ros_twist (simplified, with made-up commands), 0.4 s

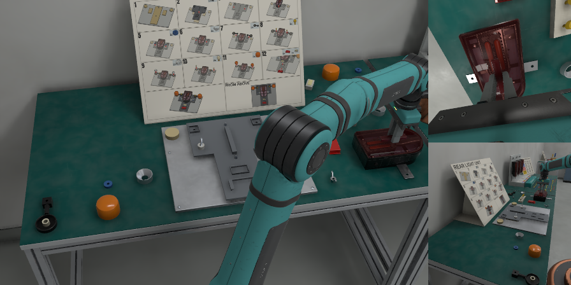R 451 -621 77, 0 0 -100, 100 -6 0, 16. Base. Camera -460 141 1035, 71 -17 -68, -23 -97 1

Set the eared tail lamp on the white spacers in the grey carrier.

twist: {linear: {x: 0.034, y: 0.093, z: 0.135}, angular: {x: 0.00, y: 0.00, z: -0.37}}
gripper: {position: 0.001}
cmd_vel: {linear: {x: 0.000, y: 0.000}, angular: {z: 0.000}}
